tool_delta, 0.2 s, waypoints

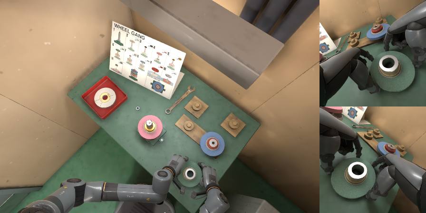R 180 1062 19, -23 97 4, 27 2 96, 53, tips 8 -1 122, 28 93 125, 6 44 74, -13 40 67. L 88 1062 54, 20 97 -11, -43 -2 -90, 52, tips 10 2 122, 28 -90 125, 6 -44 73, -13 -40 65. Base. Camera 1076, -2 94 34, 100 2 0

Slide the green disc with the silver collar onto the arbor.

R504498505499508501484t509514502i499487500m500500497r500500497 L506502503499507500485t507485502i499512501m500500497r500500497 B500500499
